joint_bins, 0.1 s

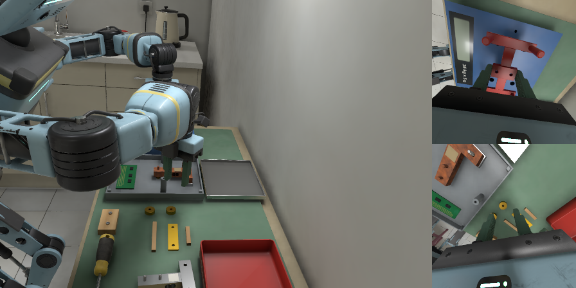R joints 128 35 -94 100 -84 89 10, 518 -151 915, 0 1 -100, 82 -58 0, 40. L joints 125 56 -89 112 -86 93 -35, 482 271 917, 1 0 -100, 100 -1 1, 50. Torso joints 358. Base. Camera 465 -927 1393, 16 89 -43, 99 -14 9

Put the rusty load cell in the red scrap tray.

128 115 128 120 129 128 162 96 128 128 128 128 128 128 128 92 128 128 128 128
